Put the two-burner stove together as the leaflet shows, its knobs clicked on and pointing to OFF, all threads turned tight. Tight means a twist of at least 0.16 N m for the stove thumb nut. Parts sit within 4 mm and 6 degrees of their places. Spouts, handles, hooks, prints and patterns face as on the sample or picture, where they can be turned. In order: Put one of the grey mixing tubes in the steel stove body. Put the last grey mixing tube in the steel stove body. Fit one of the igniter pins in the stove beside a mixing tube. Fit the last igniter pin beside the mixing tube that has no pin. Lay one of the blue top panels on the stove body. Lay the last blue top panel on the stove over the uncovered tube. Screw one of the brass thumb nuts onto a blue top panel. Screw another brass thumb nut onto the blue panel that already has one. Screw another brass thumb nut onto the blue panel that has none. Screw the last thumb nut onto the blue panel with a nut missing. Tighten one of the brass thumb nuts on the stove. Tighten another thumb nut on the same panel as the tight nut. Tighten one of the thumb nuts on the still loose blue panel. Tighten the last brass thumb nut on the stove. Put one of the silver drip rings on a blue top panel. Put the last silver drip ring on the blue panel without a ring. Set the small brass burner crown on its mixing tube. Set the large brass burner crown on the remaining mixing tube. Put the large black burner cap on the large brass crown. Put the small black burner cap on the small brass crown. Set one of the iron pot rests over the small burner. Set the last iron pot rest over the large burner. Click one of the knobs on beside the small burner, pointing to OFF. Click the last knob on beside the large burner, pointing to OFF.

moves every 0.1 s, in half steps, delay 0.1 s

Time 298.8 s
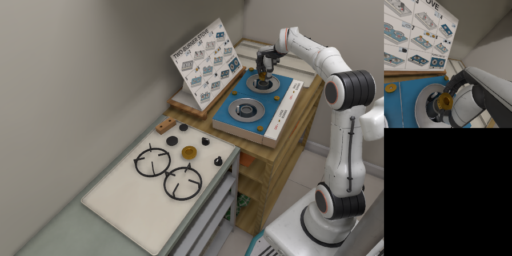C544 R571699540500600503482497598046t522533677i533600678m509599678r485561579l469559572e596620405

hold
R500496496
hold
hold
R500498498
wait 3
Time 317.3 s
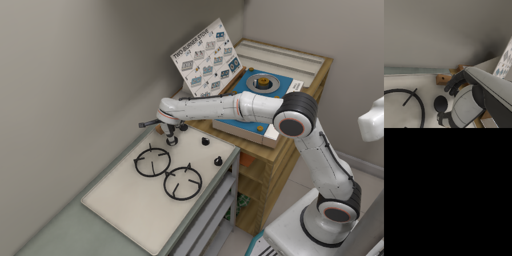C544 R458719465501600501482499598061t521526677i533607678m509608678r486557594l469555585e558626390

R502498500498500502500
hold
hold
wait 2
R504496502
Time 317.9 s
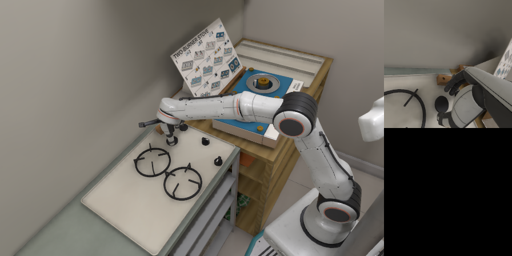C544 R457719465500600500482500598061t521526677i533607678m509608678r486557594l469555585e558626390

R506496502
hold
hold
hold
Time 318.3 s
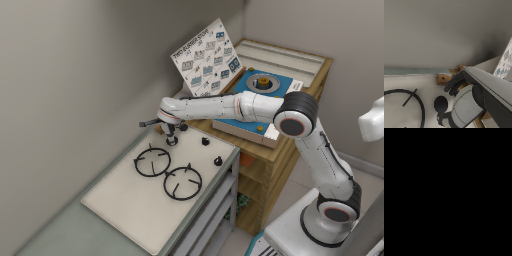C544 R457719465500600500482500598061t521526677i533607678m509608678r486557594l469555585e559626390

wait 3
R502508498
R502518498
R502522500
R502518500
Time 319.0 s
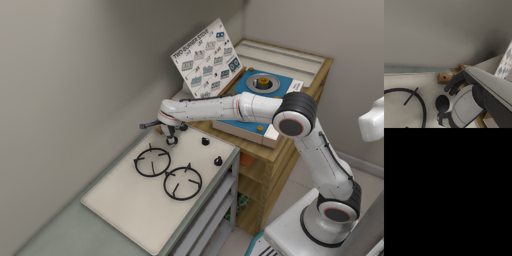C544 R457722465500600500482500598061t521526677i533607678m509608678r486557594l469555585e558627390

R504516500
R504514500
R502508500
hold
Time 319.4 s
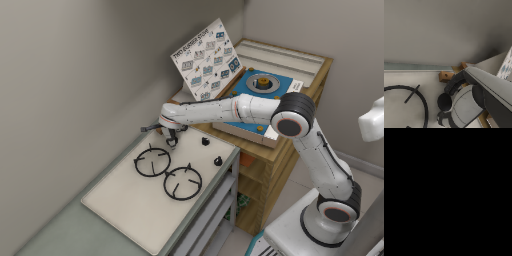C544 R457725465500600500482500598061t521526677i533607678m509608678r486557594l469555585e557627391

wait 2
Rt500505500i500495500m500495500
hold
Rt500505500i501495500m500495500
Rt500504500i501495500m500495500
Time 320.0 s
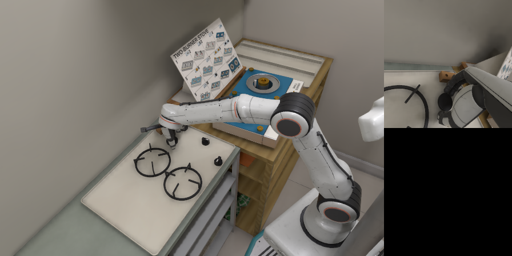C544 R457726465500600500482500598053t522529677i533603678m509604678r486557594l469555585e557627391

Rt500504500i500495500m500495500
Rt500504500i500495500m500495500
Rt500503499i500499499m500499499
Rt500509498i499497499m500497498r500500497l501500498
Rt501514497i499495499m500494498r500500496l501501496
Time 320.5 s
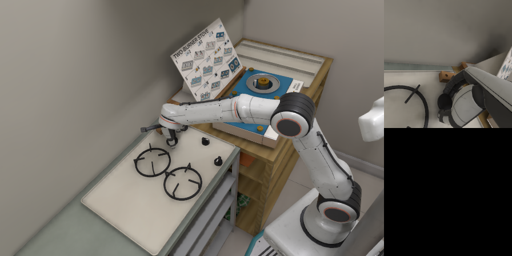C544 R457725465500600500482500598046t522532677i534599678m509599678r486557594l469555585e557627391

Rt501515497i499493499m500493498r500500496
Ri499492499m500492498r500500496l501501496
R504498500t501515497r500500496l501501497
Rr500501496l501501497
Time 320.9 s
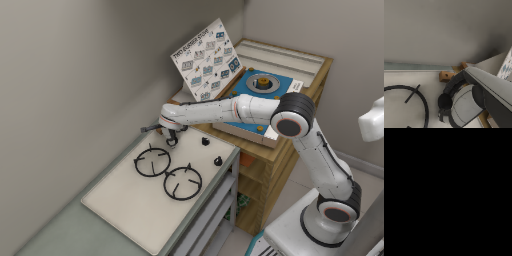C544 R457726465500600500482500598044t522533676i534598678m509599678r486557589l470556581e557627391

R502500500r500501496l500501497
hold
Rr499501496l500501497
hold
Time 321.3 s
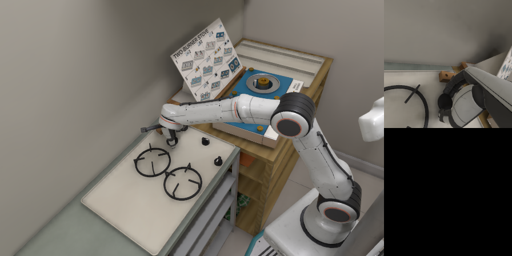C544 R457726465500600500482500598044t521533676i534598678m509599678r486558584l470558576e557627391

R502490500r499501497l500501497
R502476500
R516462503500498500500r500502498
R539452509500494500500
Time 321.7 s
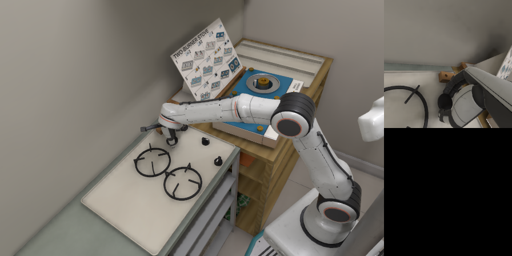C544 R457725465500600500482500598044t522533676i534598678m509599678r486559581l469559573e557627391

R567452520500492500500
R590454528500490500500
R602460531500490500500
R606464533500488500500
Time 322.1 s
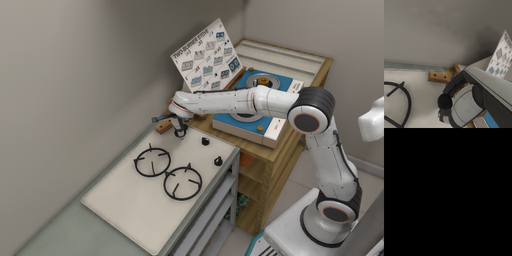C544 R470714469500600501476500597044t522533676i534598678m509599678r486560580l469559572e570621388

R609466535500488500500
R608468533500488500500
R608468533500488500500
R610468533500490498500
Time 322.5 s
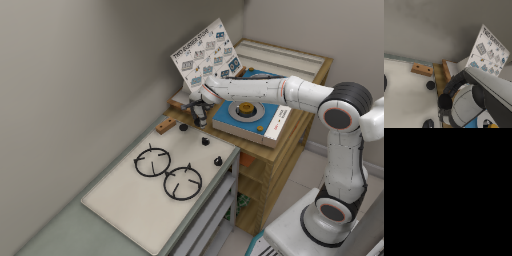C544 R493708477500600501467499594044t522533676i534598678m509599678r486560580l469559572e586615383

R608468533500490498500
R606468533500488498500
R604468533500488498500
R606472533500488498500
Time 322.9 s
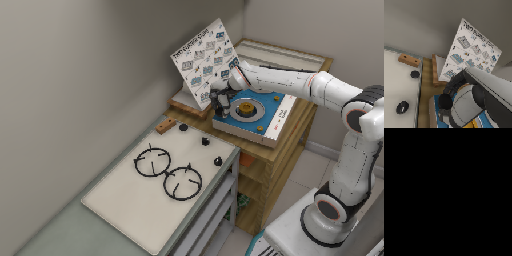C544 R517701484499600500458499591044t522533676i534598678m509599678r486560580l469559572e597613376

R598478529500490498500
R584484524500490498500
R563494520500492498500
R543502513
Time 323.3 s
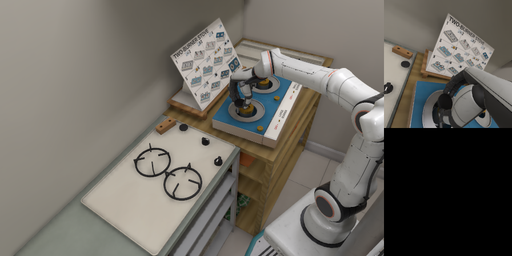C544 R536697490499600500452500588044t522533676i534598678m509599678r486560580l469559572e600613371

R524506506500498498500
hold
hold
hold
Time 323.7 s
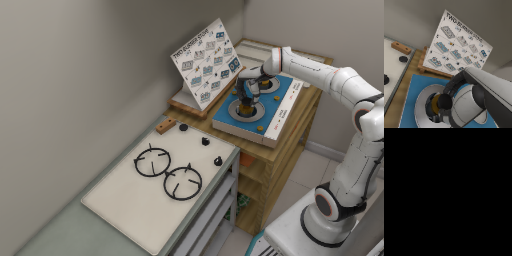C544 R544697493500600500449500586044t522533676i534598678m509599678r486560580l469559572e600613372

hold
hold
R500500498
hold
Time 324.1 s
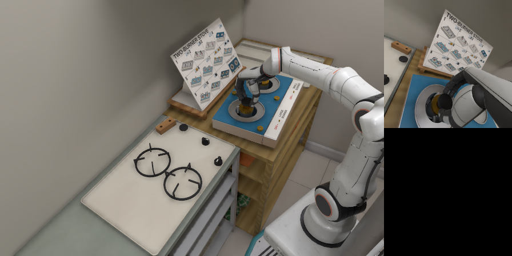C544 R544697493500600500449500586044t522533676i534598678m509599678r486560580l469559572e600613372

R500498500
hold
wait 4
R500508500500500502500
R500518500500500504500
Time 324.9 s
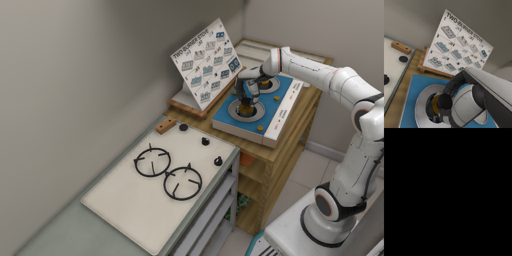C544 R544697493500600500449500586044t522533676i534598678m509599678r486560580l469559572e600613372

R502522500
R502516500500500502500
R500514498
R500512498
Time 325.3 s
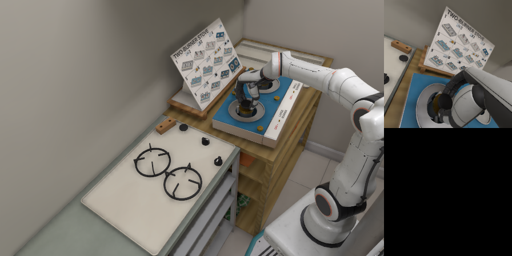C544 R544702493498600500449499586044t522533676i534598678m509599678r486560580l469559572e600613373

R500506498
hold
hold
R502504500t500508499i500496499m500497499
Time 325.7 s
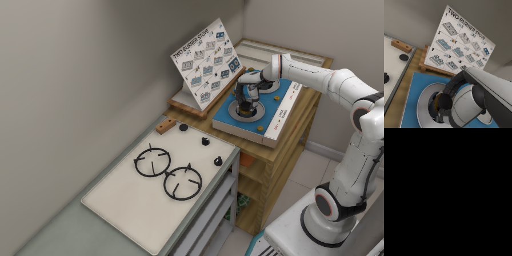C544 R544703493498600500449499586044t522533676i534598678m509598677r486560580l469559572e600613373

Rt500501500i500499500m500499500
Rt500499500i500501500m500501500
Rt500499500i500502500m500502501
Rt500499500i500503500m500503501
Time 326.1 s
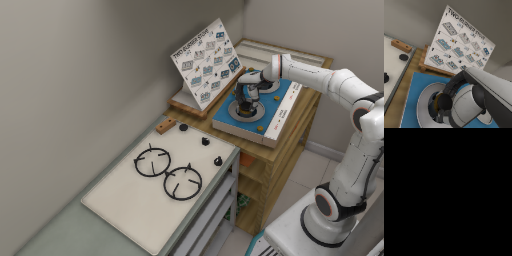C544 R544703493498600500449499586046t521531677i534598678m509598677r486560580l469559572e600613373

Rt500498500i500504500m500504501
Rt500495500i500507500m500509501r500500504l500498504
Rt500496500m500511501r500498505
Rm500511501r500496506l501498508
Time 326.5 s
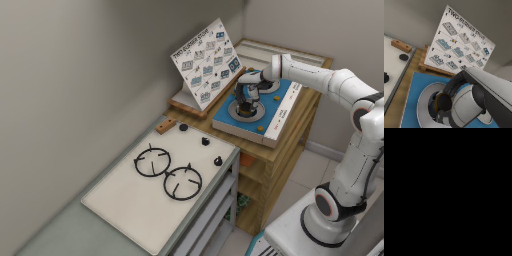C544 R544703493498600500449499586051t521529677i534602678m509599677r486560580l469559573e600613373

R500500500m500503501r500498507
Rm500498500r500499506l500500504
Rr500501505l500500502
R502492498r500500503l500500502
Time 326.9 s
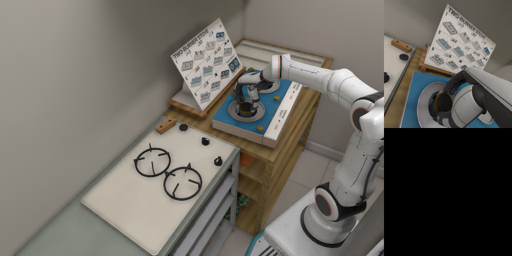C544 R544704493498600500449499586061t521526677i534607678m509610678r486557589l469556581e600613373

R502484498m500499500r500500503
R500474500l501499502
R500466500
R500464498
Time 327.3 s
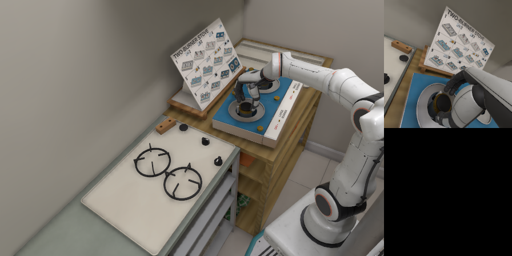C544 R544702493498600500449499586060t521526677i534607678m509607678r486557593l469556583e600613372

R502470498
R502482500
hold
R500498500
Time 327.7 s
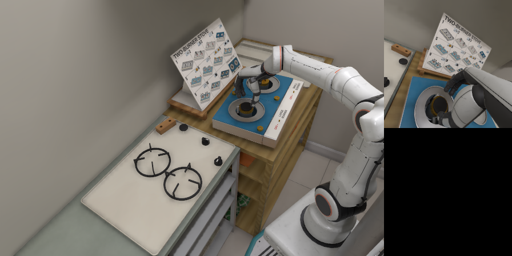C544 R544695493498600500449499586060t521526677i534607678m509607678r486557594l470556584e601613371

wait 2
Rt500499500i499502500m500499500
Rt500490501i497512502m499488495
Rt500476502i494526502m498468472
Rt500468500i490534499m499459445
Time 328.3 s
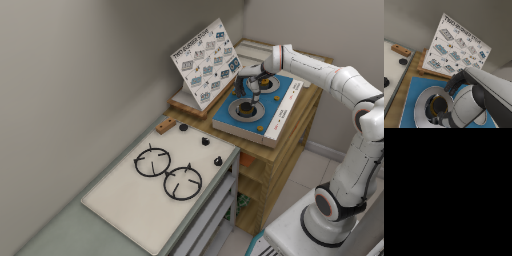C544 R544695493498600500449499586061t521525677i533608678m509606678r486557594l470556584e600613371

Rt501472497m501472439
Rt500482496i494514496m502489465
Rt500491498m501499485
Rm500500495
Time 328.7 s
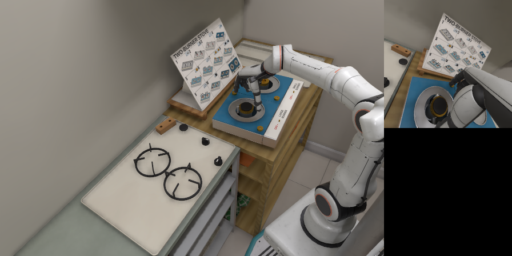C544 R544695493498600500449499586095t522488676i523645677m509562611r486557594l470556584e600613371

Rm500500496
Ri500501500
hold
hold
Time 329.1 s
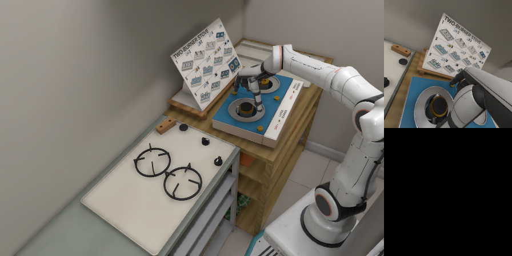C544 R544695493498600500449499586100t521484675i521649676m509562606r486557594l470556584e600613371

hold
R488494495502496498500t500510502i500495502
R471490490504492496500t500516502i500489502
R447500484504484494500t500515501i500490502
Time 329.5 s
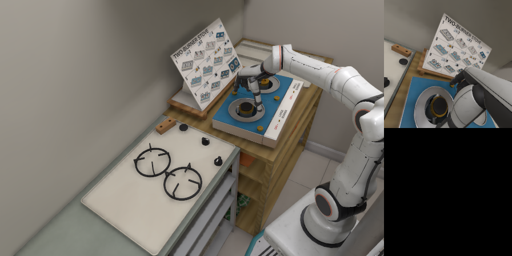C544 R543694493499600500448499585097t521487676i521647677m509562606r486557594l470556584e600613371

R424518479505478492500t500510499i500490500
R404532474507474489500t500509500i500489500
R392538473511470489500t500512500i500490500
R386538478511468489500t500513500i500489500
